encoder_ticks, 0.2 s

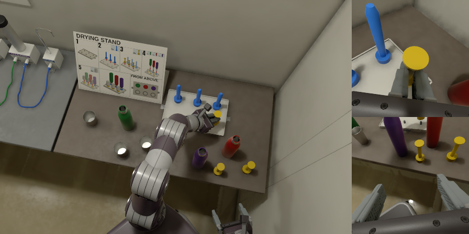R joints -16 10 38 139 136 53 -7, 296 10 988, 32 67 -67, 90 -43 0, 94. L joints 30 25 66 68 124 38 22, 540 339 904, 78 -13 -61, -17 -98 -1, 13. Torso joints 751. Base. Camera 65 68 2193, 25 28 -93, 78 -62 2
1863,2166,2480,3627,3591,2652,1973,94,2393,2327,2800,2824,3460,2477,2295,13,751,0,0,2048

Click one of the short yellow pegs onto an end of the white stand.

1863,2167,2479,3626,3591,2652,1974,94,2394,2353,2805,2803,3469,2483,2282,0,751,0,0,2048
